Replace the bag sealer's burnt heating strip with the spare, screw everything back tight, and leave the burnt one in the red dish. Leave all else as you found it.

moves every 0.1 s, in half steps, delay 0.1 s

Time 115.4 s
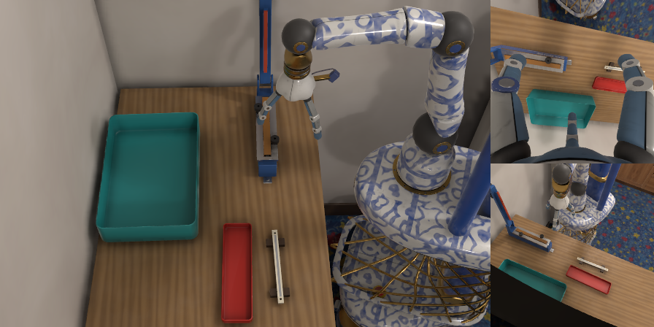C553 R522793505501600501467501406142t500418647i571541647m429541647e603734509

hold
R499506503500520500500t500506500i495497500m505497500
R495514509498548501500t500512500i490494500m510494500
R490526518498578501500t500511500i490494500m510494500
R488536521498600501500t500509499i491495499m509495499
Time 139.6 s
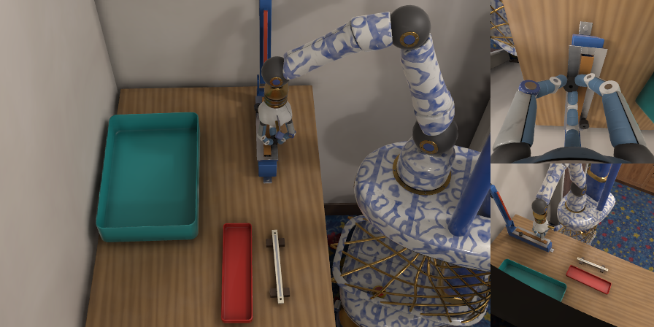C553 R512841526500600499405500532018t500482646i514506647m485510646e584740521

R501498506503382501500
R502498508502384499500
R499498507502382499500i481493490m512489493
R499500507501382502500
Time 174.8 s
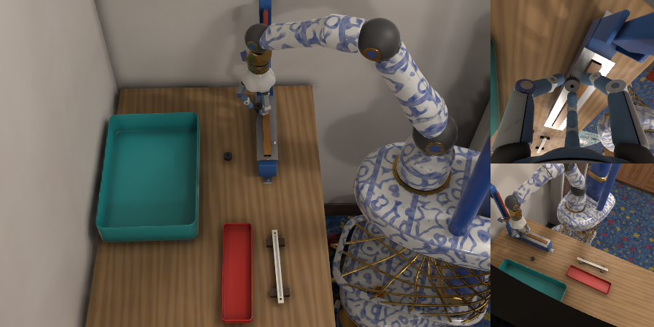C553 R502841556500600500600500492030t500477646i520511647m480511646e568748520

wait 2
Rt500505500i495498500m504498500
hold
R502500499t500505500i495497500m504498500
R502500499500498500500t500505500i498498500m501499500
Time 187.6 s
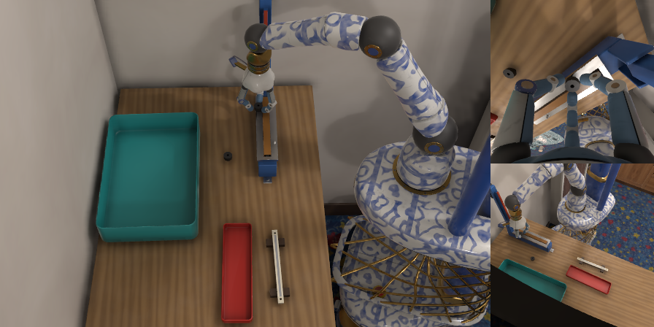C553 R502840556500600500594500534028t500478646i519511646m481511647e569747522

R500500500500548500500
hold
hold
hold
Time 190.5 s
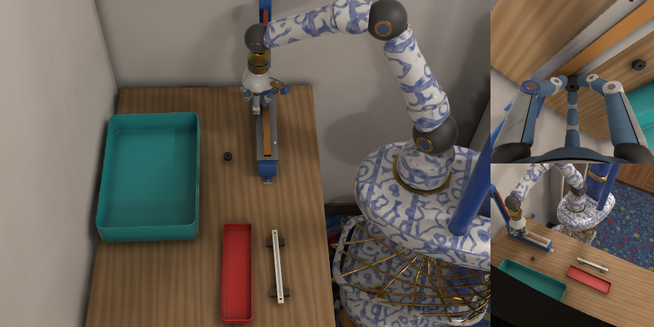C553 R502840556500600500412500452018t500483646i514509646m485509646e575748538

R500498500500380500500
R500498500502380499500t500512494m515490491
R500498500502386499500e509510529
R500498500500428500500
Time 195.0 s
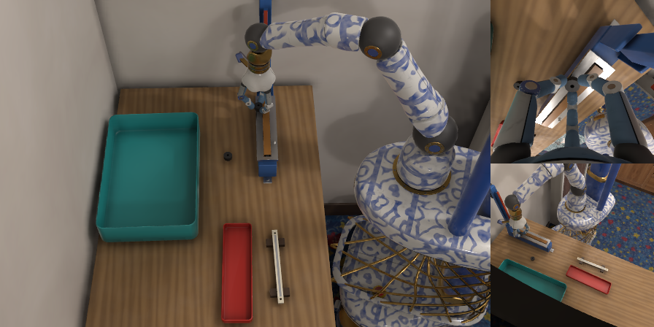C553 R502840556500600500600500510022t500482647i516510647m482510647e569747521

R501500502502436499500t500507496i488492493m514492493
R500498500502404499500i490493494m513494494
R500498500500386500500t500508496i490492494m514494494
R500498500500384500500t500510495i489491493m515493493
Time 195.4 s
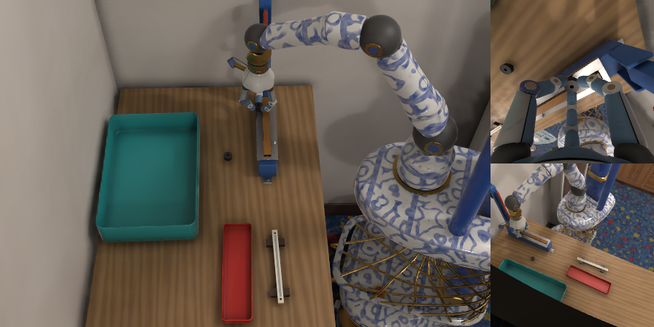C553 R502840557500600500591500541019t500483646i514509646m484509646e570747523

R500498500500384500500t500511495i487491492m516492492
R502498499500382500500t500512495i486491492m517492492
R502498499500384500500
R502498499501384502500m516492492
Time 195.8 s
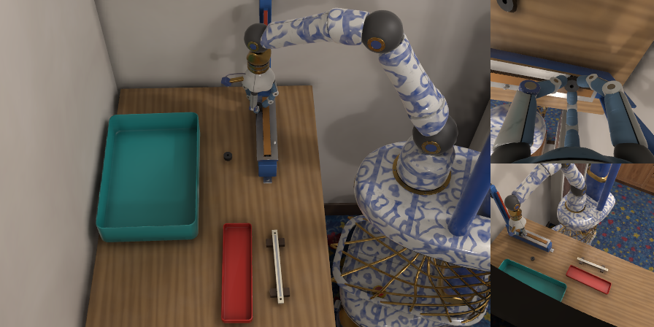C553 R502840556500600500520500598018t500483646i514509646m485509646e571747527

R502498499500382500500
R502498499500382500500e510502526
R502498499500384500500
R502498499500382500500
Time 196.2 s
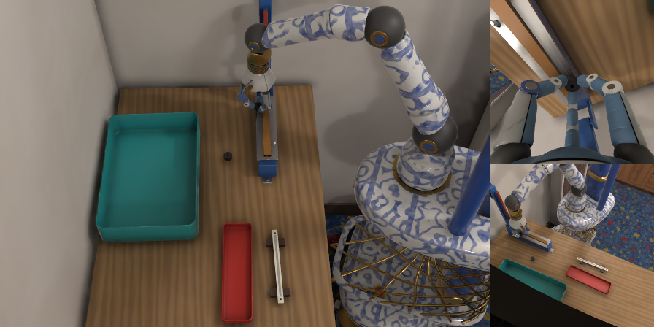C553 R502840556500600500440500580018t500483646i515509646m485509646e573747531

R502498499502384499500t500511494i485490491m515490491
R500498500500384500500
R500498500500384500500
R502498499500382500500
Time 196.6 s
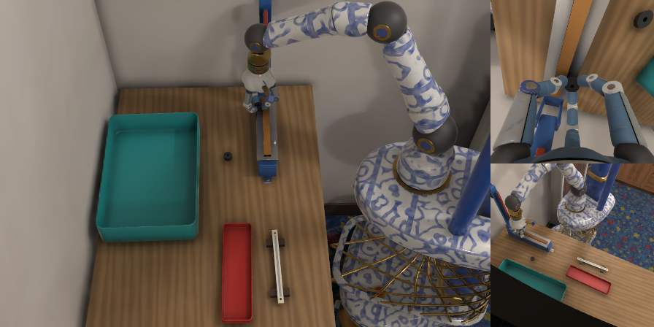C553 R502840556500600500402500519018t500483646i515509646m485509646e575748535

R503498501500382500500
R501498502500382500500
R500496500500384500500
R500496500501384502500
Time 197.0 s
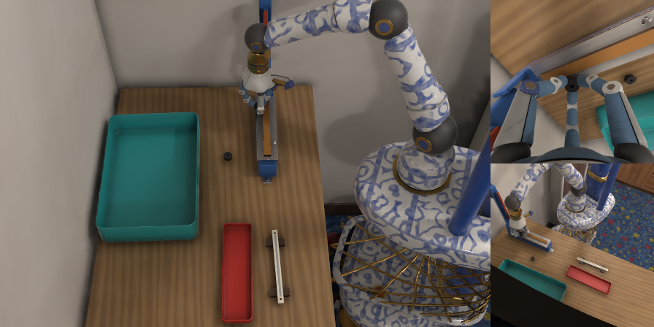C553 R502840556500600500420500440018t500483646i514509646m485509646e576748539

R500494500501384502500e511508528
R501492502503390501500
R501496502502430499500
R500500500500474500500
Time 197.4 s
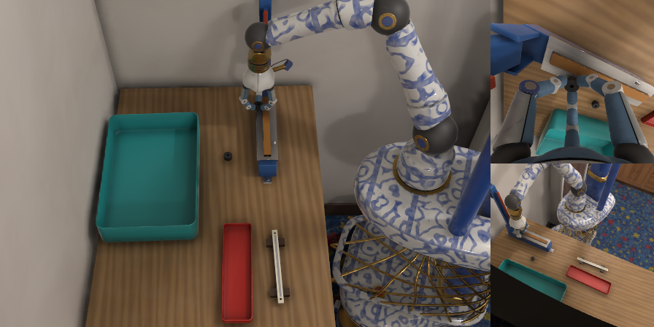C553 R502839556500600500501500400018t500483646i514508646m485509646e578750544

Rt500510495i489492493m513492493
Rt500508497i491493495m510494495
hold
R500494500
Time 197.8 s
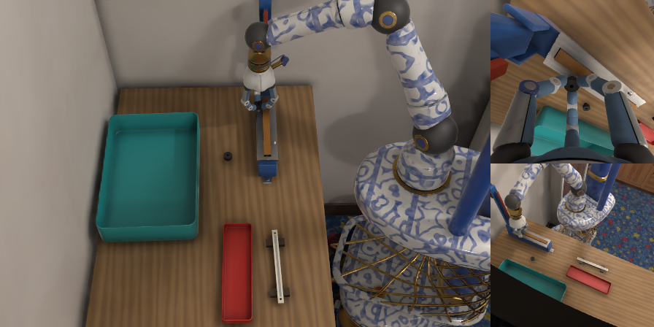C553 R502839556500600500513500401018t500482646i515508646m485509646e578750545

R500488500t500509496
R500482500
R497478499500504500500
R488474503499528498500
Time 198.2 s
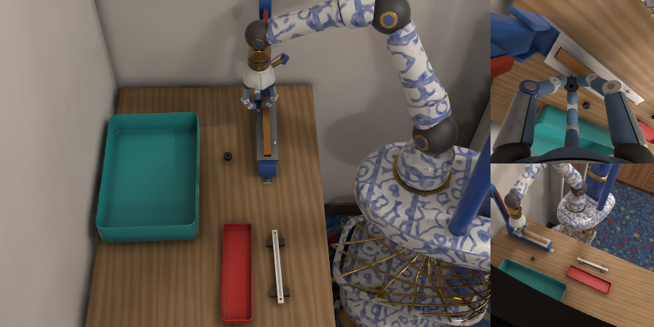C553 R502838556500600500512500401019t500482646i515508646m485508646e579750545

R473476508499558498500
R452492515500584500500t500510495i490494495m511493494
R437510520500600500500t500512495i488493494m512492493
R430526521500606500500t500513494i487492493m514491492
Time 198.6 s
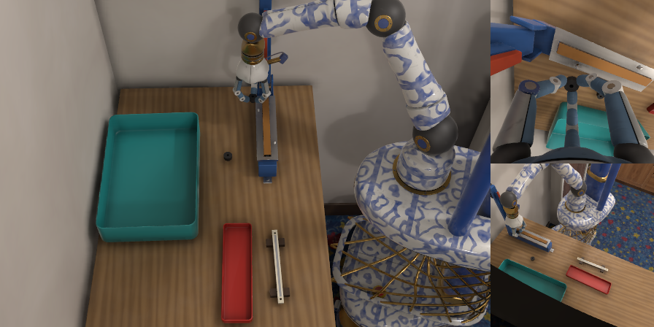C553 R496833558500600500476500403019t500482646i515508646m485509646e574752543

R430536521500608500500i486491492m514490492
R433542522501608502500
R437546520501610502500
R442550518501608502500
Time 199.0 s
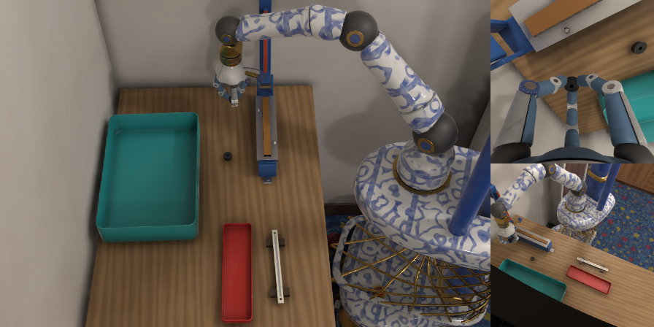C553 R482840563501600500415501448018t500482646i515508646m485508646e559763543

R448554517501606502500
R462552513501594502500
R477546508501576502500
R491536504501544502500
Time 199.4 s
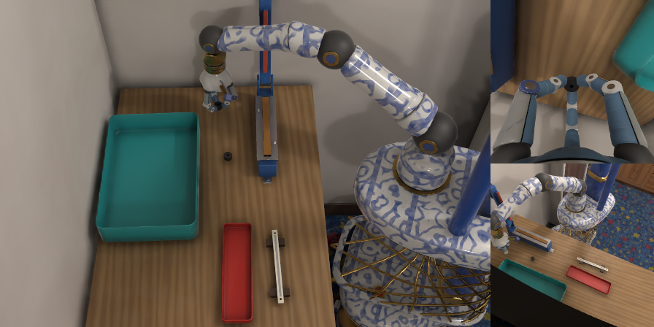C553 R471851566501600500402501519018t500482646i515508646m485508646e548776541

R496528502
R500518500t500511495i489492494m512492493
R500510500498500501500t500509496i491494496m510493495
hold
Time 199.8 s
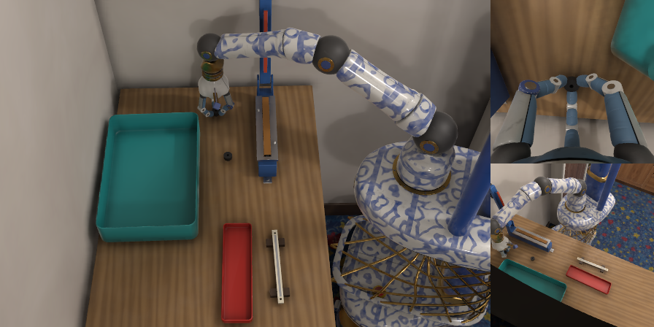C553 R470857566500600500408500538018t500482646i515508646m485508646e546779541

Ri491493495
Rt500511495i489492494m511492494
Rt500509496i491493495m510493495
Rt500507497i493495496m507495496
Rt500502499i498498499m503498499
Rt500499500i501500500m499500500
Rt500499500i501501500m499501500
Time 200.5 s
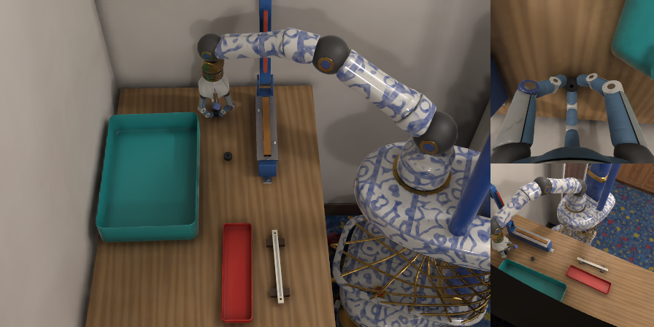C553 R470857566500600500408500538021t500481646i516508646m484509647e546779541

Rt500498500i501501500m498501500
Rt500498500i502501500m498501500
Rt500494500i506503500m495503500
R500496500t500489500i510506500m491506500
R500490500t500485500i513508500m487508500
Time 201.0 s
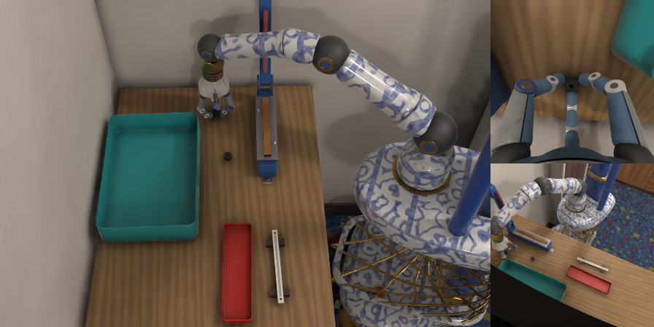C553 R470858566500600500408500538030t500476646i520511646m480511647e546779541

R500482500t500483500i515509500m485509500
R500476500t500482500i516510500m484509500
R500462500t500482500i517510500m484510500
R502446499t500484500i515509500m485509500
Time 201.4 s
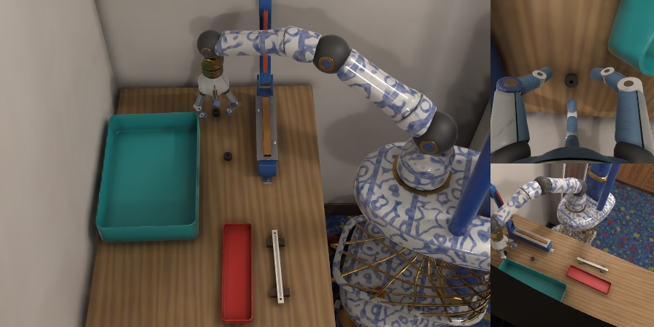C553 R470854566500600500408500538072t500454647i537521647m463521647e546778541

R506426495500496500500
R511414491500490500500t500496500
R522410481502486499500t500499500
R538416472502484499500i501501500
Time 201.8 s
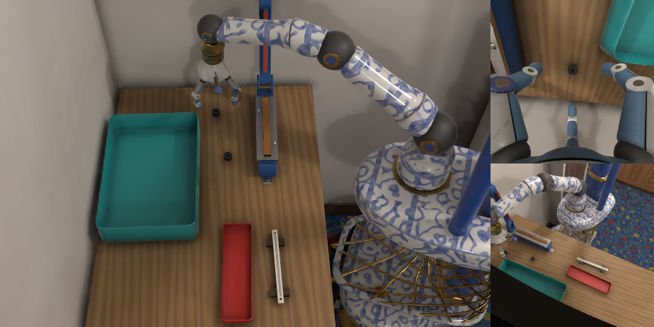C553 R471840566500600500406500535098t500442647i549528647m451528647e548774540

R553428458500482500500e557424485
R563442449499484498500m499500500e567422483
R571462443499484498500
R577482438499482498500
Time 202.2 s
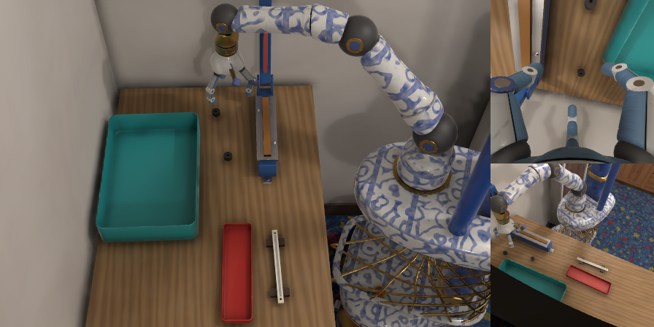C553 R483824556500600501403499523099t500442647i550529647m450529647e560759536

R579504437499482498500
R574524440499482498500
R564548447499484498500
R553564456499484498500
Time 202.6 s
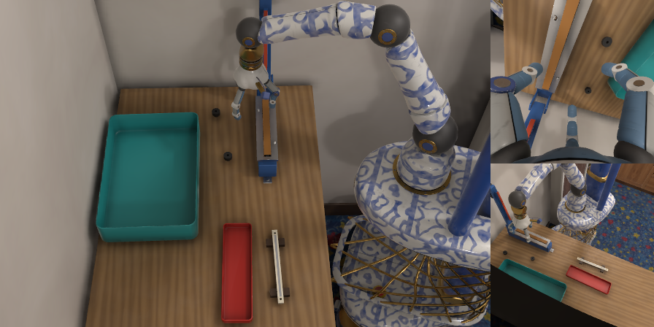C553 R498826543499600501400499510099t500442647i550529647m450529647e575745529

R535572471499486498500
R519568485499488498500
R506556495
R502542499498498501500
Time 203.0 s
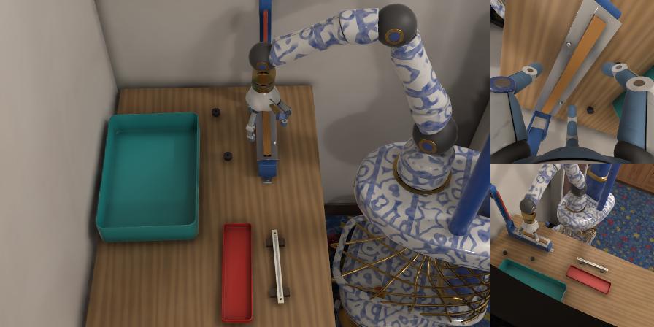C553 R505841538500600501400500500099t500442647i550529647m450529647e578743527

R500528500
R501518502
R500508500
hold
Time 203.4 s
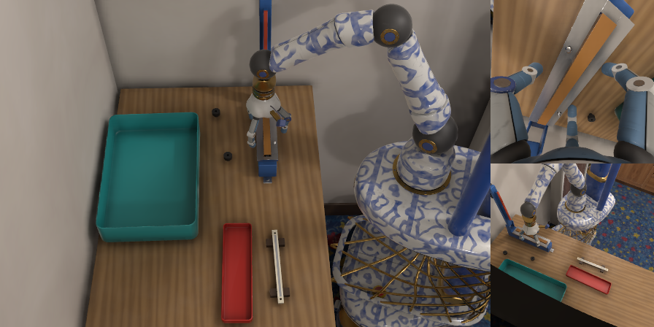C553 R505846538500600500400500500099t500442647i550529647m450529647e576745528

hold
hold
Rt500518500i487492500m513493500
Rt500516501
Rt500515501i488493500m512493500
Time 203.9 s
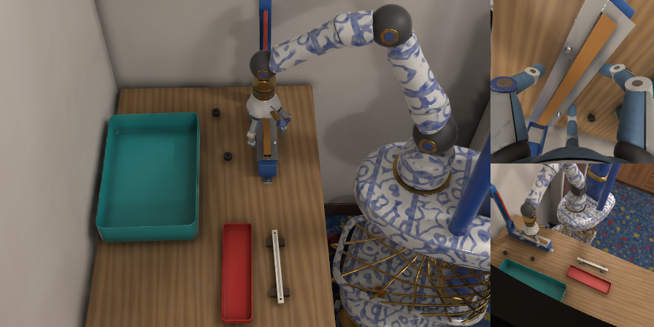C553 R505846538500600500400500500084t500452647i544525647m456526647e576745528

Rt500514500i489493499m512492498
Rt500516498i489491498m511491498
Rt500520497i492491499m508491499
Rt500521496i495492499m504491499
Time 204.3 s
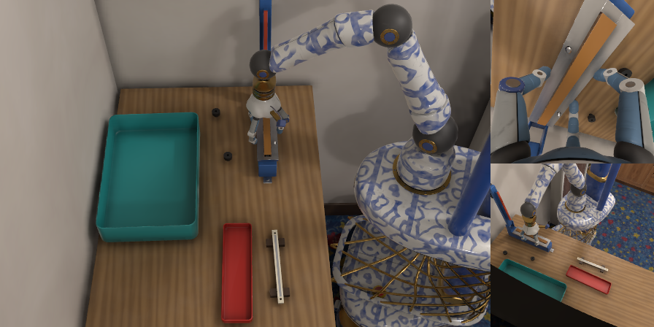C553 R505846538500600500400500500071t500456648i536524647m464525647e576745528

Rt500520496i497492499m502491499
Ri498491499
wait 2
R500496500
R500490500
R500480500
R500470500
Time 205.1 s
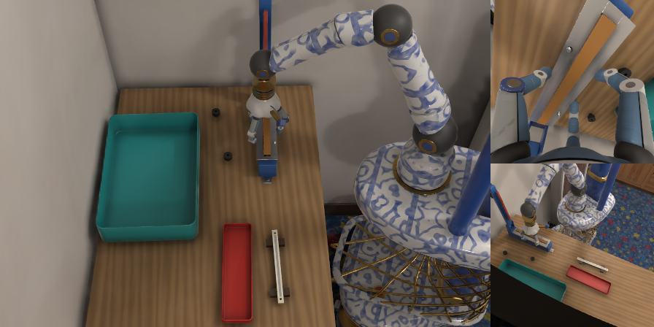C553 R505845538500600500400500500072t500457648i536525647m463525647e576744528

R500462500
R497456499
R483444492
R465438485
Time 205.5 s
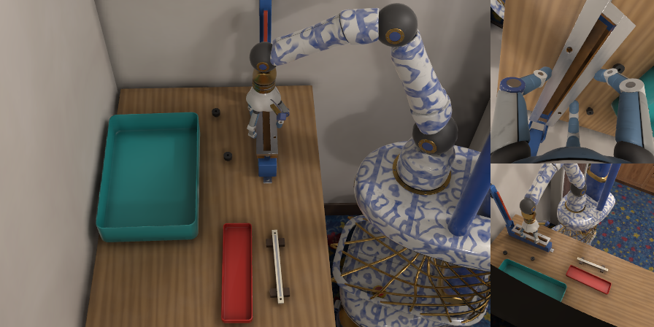C553 R505839538500600500400500500072t500457648i536525647m463525647e579743527

R431452490
R406478501
R395512511
R402540516500502500500
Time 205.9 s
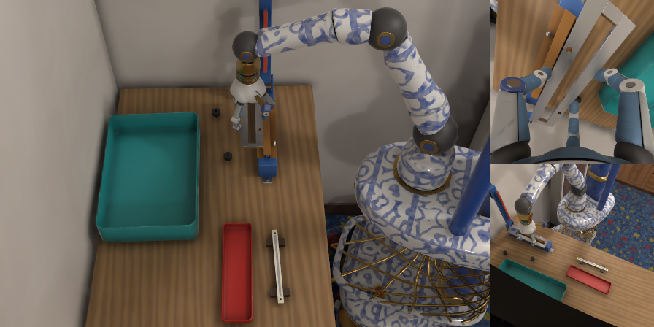C553 R492829536500600500400500500072t500457648i536525647m463525647e570748528

R419568520
R440588523
R463586521
R483572516
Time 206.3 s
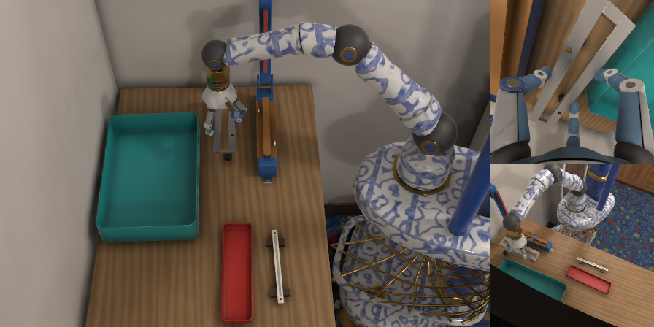C553 R476839540501600499400501501072t500457648i536525647m463525647e553763531

R495552509
R500534504501502502500
R501520502
R500512500
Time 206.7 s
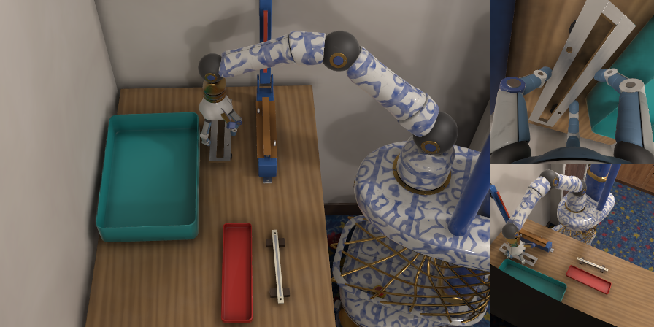C553 R472853542500600500400500501072t500457648i536525647m463525647e550768533

R500506500
hold
hold
Rt500481499i513507500m487507500
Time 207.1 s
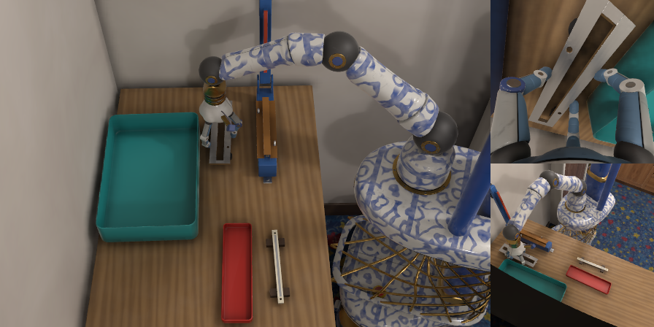C553 R472855542500600500400500502072t500457648i536525647m463525647e549768533

Rt500479499
Rt500480499i513508500m487508500
Rt500490498i509504499m492504499
Rt500502499i503499499m497499499
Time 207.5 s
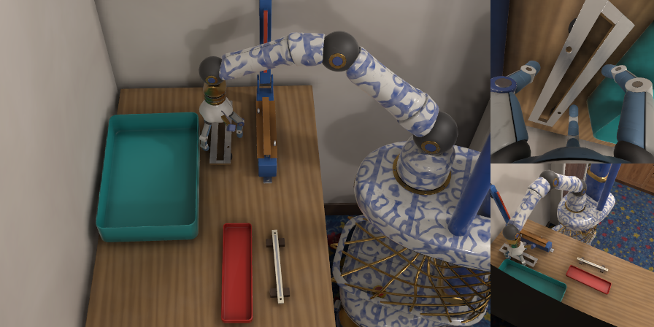C553 R472855542500600500400500502105t500436647i549532647m451532647e549768533

Rt500507500i500497500m500497500
Rt500507500i499497500
Rt500505500m501498500
hold
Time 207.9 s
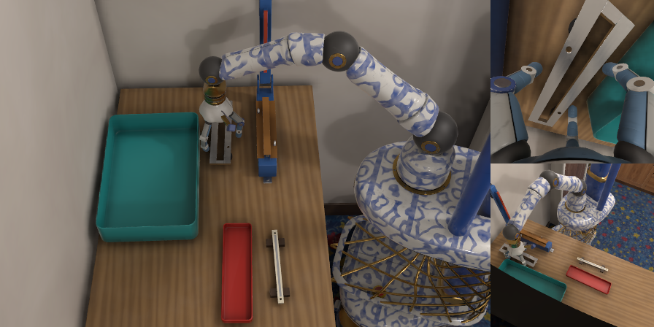C553 R472855542500600500400500502102t500441647i551530647m449530647e549768533

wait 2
R500494500t500499500i498499500m502498500
R500486500t500505500i493496500m507496500
R502476499t500509500i490494500m511494500
R502470499t500510500i490494500m511494500
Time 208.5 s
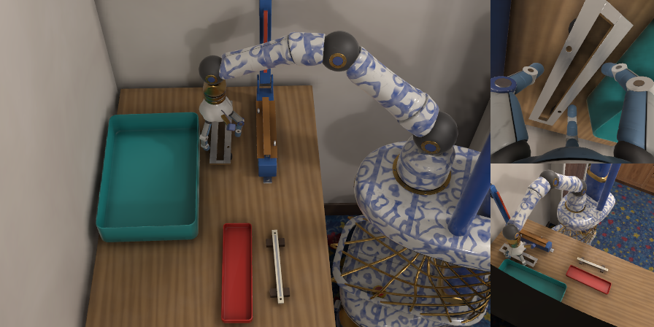C553 R472854542500600500400500502095t500444647i548528647m452527646e550768533

R503456501t500507500i490494500m510494500
R507442501t500507500i490494500m510494500
R523428498500498500500t500511500i490494500m510494500
R540424497t500512500i490494500m509495500
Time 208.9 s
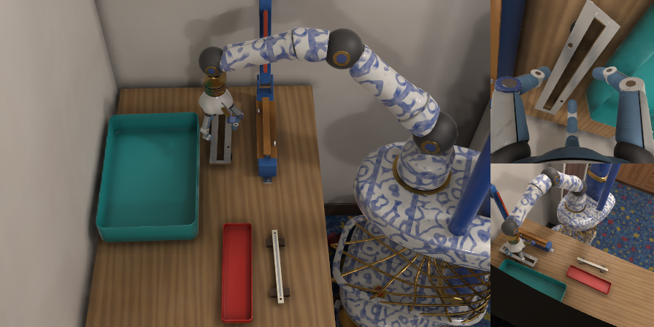C553 R473845543500600500400500502068t500455647i536521647m465520647e552765532

R558428498t500511500i495497500m504498500
R572444498t500506500i496498500m503498500
R585464498t500503499i496497499m504498499
R591482498t500501500i499499500m501499500
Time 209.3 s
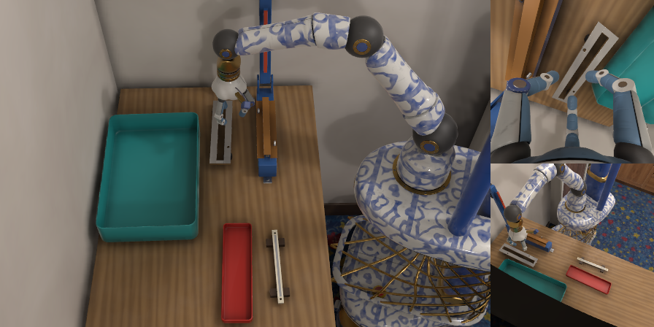C553 R484831542500600500400500501047t500469647i528516647m472516647e564753530

R591506498499498498500
R582526497
R556538498
R530542499
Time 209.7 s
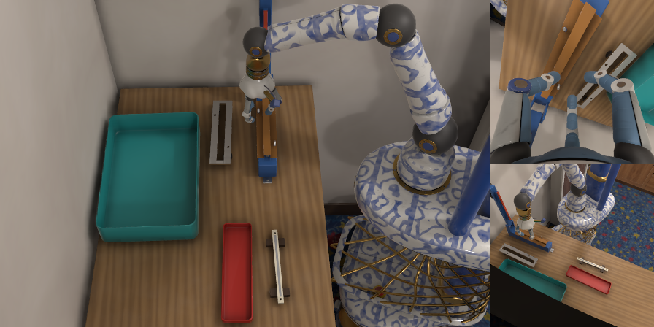C553 R500830541499600500400499500044t500470647i526515647m474515646e579743527

R513536500
R504528500e496506511
R500526500
R498530501
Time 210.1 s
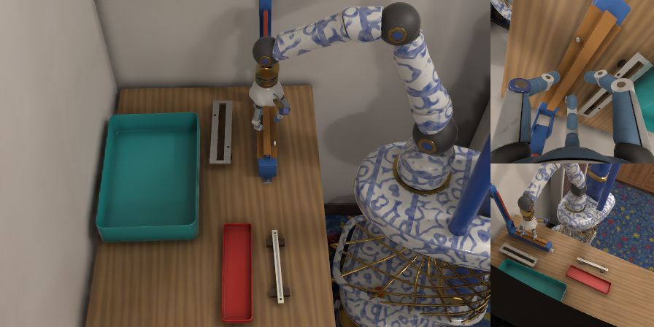C553 R507839541500600500400500500044t500470647i526515647m474515646e580743528

R500526500
R500520500
R500510500
hold
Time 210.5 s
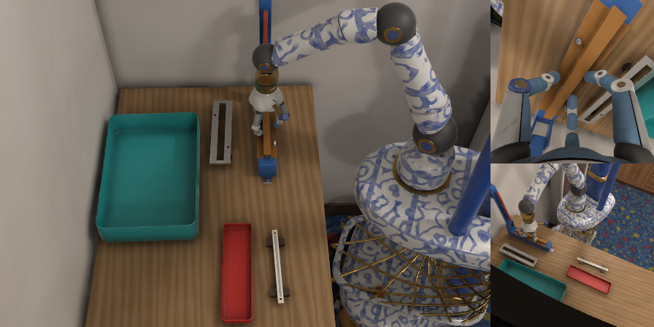C553 R507844541500600500400500500044t500470647i526515647m474515646e578744529

hold
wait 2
Rt500503501i497499501m503499501
hold
Rt500503501
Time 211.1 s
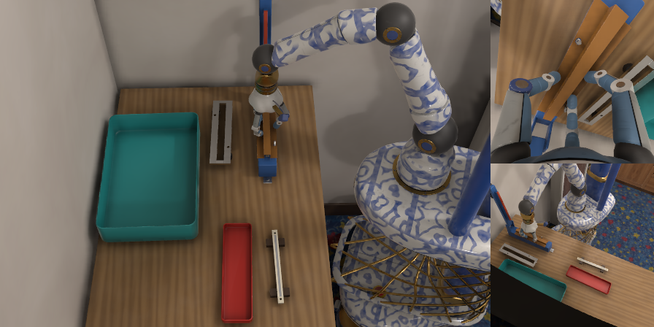C553 R507844541500600500400500500042t500471647i525515647m475515647e578744529

Rt500503501i498498501m502498501
Rt500503501i498498501m502498501
Rt500503501i498498501m502498501
Rt500504500i497498500m503499500
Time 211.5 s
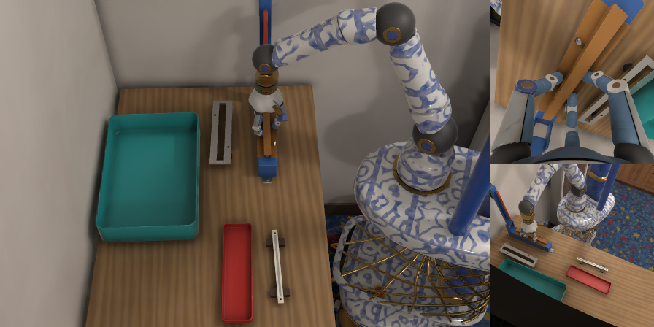C553 R506844541500600500400500500036t500474649i523513648m477513648e578744529

Rt500505500i496498500m503498500
Rt500506499i496498499m503498500
Rt500506499i496498499m503498500
Rt500507498i496497499m503497500
Rt500508497
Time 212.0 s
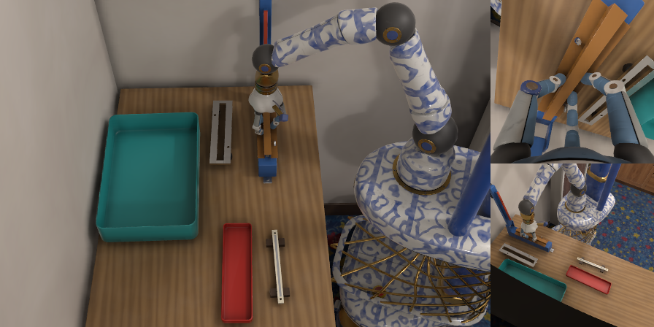C553 R507844541500600500400500500028t500481649i519512649m480512649e578744529

Rt500509497
Ri498497499
Rt500509496
Rt500510496
hold
